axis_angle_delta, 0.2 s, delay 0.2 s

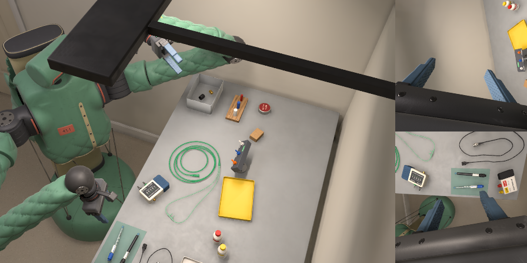R 669 -82 276, 12 22 -97, 77 -64 -5, 70. L 472 336 577, 92 17 -35, -38 21 -90, 96. Camera 1411 -224 1630, -50 34 -79, 55 83 1

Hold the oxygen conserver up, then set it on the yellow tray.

right position: -0.4 0.3 -0.4; rotation: -0.92 0.38 0.09 10.3; gripper: 5.2
left position: 0.4 -2.7 -7.8; rotation: -0.04 0.95 0.29 17.8
